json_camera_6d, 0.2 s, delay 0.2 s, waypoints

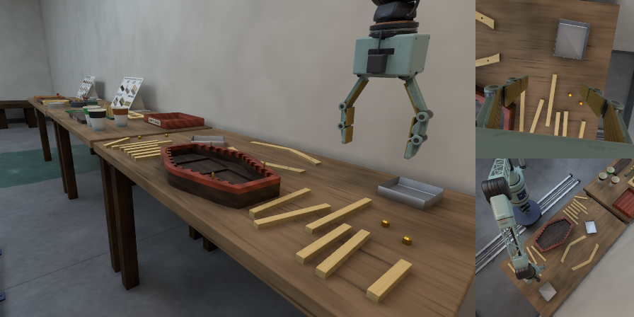R 334 -34 660, 5 93 37, 62 26 -74, 140. Camera 307, 4 -96 -29
{"arm": {"position": [0.334, -0.034, 0.660], "rotation": [0.781, -0.264, 0.567, 0.623, 0.259, -0.738], "gripper": 0.140}}

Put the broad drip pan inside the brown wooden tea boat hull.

{"arm": {"position": [0.420, -0.005, 0.694], "rotation": [0.778, -0.324, 0.538, 0.619, 0.251, -0.744], "gripper": 0.140}}
